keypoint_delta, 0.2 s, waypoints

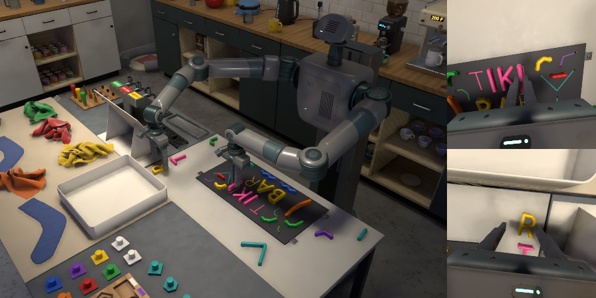R -313 1113 1497, 1 100 0, -62 0 78, 85. L 37 1113 1340, 0 100 0, -66 0 75, 10. Base. Camera 1171, -1 57 82, 100 1 0

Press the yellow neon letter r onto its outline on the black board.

R488513507492500495506499505 L495510511506500492493500508 B500500500
